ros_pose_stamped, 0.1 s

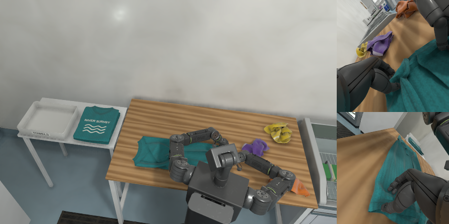R 440 4 15, 0 2 -100, -13 99 2, 30, tips 12 4 104, 18 46 105, 3 47 105, -11 44 103, -24 44 92. L 593 46 16, 1 -2 -100, -40 91 -2, 13, tips 13 -26 105, 17 -52 106, 3 -50 105, -11 -46 102, -24 -45 92. Base. Camera -693 -23 1651, 65 26 -72, 40 -92 3
right_pose: {position: {x: 0.4397, y: 0.0038, z: 0.0154}, orientation: {x: -0.067, y: 0.998, z: 0.010, w: 0.001}}
right_gripper: {position: 0.0299}
right_thumb: {thumb_x: 0.0125, thumb_y: 0.0042, thumb_z: 0.1042}
right_index: {index_x: 0.0176, index_y: 0.0461, index_z: 0.1055}
right_middle: {middle_x: 0.0031, middle_y: 0.0471, middle_z: 0.1052}
right_ring: {ring_x: -0.0105, ring_y: 0.0442, ring_z: 0.1025}
right_little: {little_x: -0.0236, little_y: 0.0442, little_z: 0.0917}
left_pose: {position: {x: 0.5931, y: 0.0461, z: 0.0160}, orientation: {x: -0.207, y: 0.978, z: -0.009, w: 0.003}}
left_gripper: {position: 0.0130}
left_thumb: {thumb_x: 0.0125, thumb_y: -0.0257, thumb_z: 0.1049}
left_index: {index_x: 0.0174, index_y: -0.0521, index_z: 0.1060}
left_middle: {middle_x: 0.0033, middle_y: -0.0504, middle_z: 0.1052}
left_ring: {ring_x: -0.0110, ring_y: -0.0464, ring_z: 0.1023}
left_little: {little_x: -0.0238, little_y: -0.0447, little_z: 0.0919}
base: {forward: 0.0000, left: 0.0000, turn_left: 0.000}

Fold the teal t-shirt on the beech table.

right_pose: {position: {x: 0.4394, y: 0.0074, z: 0.0116}, orientation: {x: -0.067, y: 0.998, z: 0.012, w: -0.001}}
right_gripper: {position: 0.0116}
right_thumb: {thumb_x: 0.0121, thumb_y: 0.0080, thumb_z: 0.1044}
right_index: {index_x: 0.0176, index_y: 0.0411, index_z: 0.1050}
right_middle: {middle_x: 0.0031, middle_y: 0.0421, middle_z: 0.1052}
right_ring: {ring_x: -0.0105, ring_y: 0.0387, ring_z: 0.1025}
right_little: {little_x: -0.0235, little_y: 0.0409, little_z: 0.0916}
left_pose: {position: {x: 0.5916, y: 0.0505, z: 0.0109}, orientation: {x: -0.207, y: 0.978, z: -0.007, w: 0.002}}
left_gripper: {position: 0.0002}
left_thumb: {thumb_x: 0.0125, thumb_y: -0.0321, thumb_z: 0.1039}
left_index: {index_x: 0.0174, index_y: -0.0479, index_z: 0.1055}
left_middle: {middle_x: 0.0033, middle_y: -0.0454, middle_z: 0.1052}
left_ring: {ring_x: -0.0110, ring_y: -0.0410, ring_z: 0.1023}
left_little: {little_x: -0.0228, little_y: -0.0394, little_z: 0.0919}
